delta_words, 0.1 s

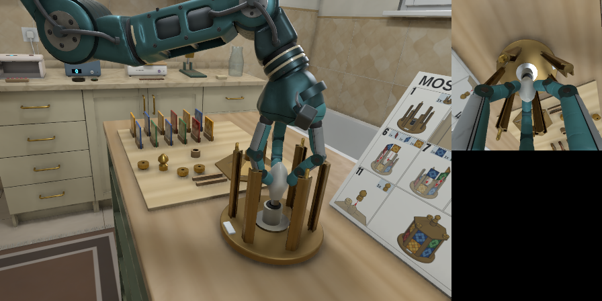R 100 214 425, -1 100 0, -86 0 51, 26, tips 0 -21 151, 19 11 152, -19 11 152. Base. Camera 324, 3 39 92, 100 -7 0

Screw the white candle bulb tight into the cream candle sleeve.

R down 3 close 15t500513494i481489489m520491490 B500500500
